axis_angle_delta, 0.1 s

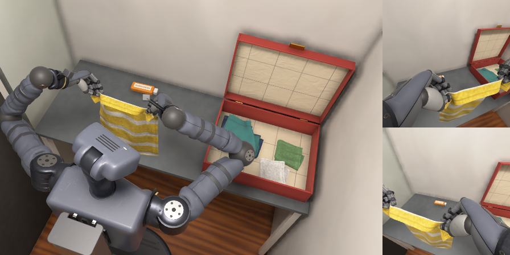R 403 -10 404, 0 59 -81, 100 1 0, 0, tips 15 39 125, 21 53 126, 5 52 125, -13 47 122, -28 49 110. L 401 197 404, 0 -59 -80, -100 -1 1, 0, tips 17 -44 122, 25 -57 126, 5 -56 124, -13 -51 122, -28 -53 109. Base. Camera -316 -332 1484, 54 12 -83, 31 -95 7

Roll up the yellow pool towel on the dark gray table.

right position: 0.0 0.0 0.0; thumb: 0.4 3.7 -1.9; index: -0.2 -2.0 -1.0; middle: 0.0 -1.0 -0.5; little: 0.0 0.0 0.0
left position: 0.0 0.0 0.0; thumb: 0.2 -2.3 -1.1; index: -0.4 1.8 -0.8; middle: 0.0 0.9 -0.4; ring: 0.0 0.0 0.0; little: 0.0 -0.1 0.0
base: 0.0 0.0 0.0
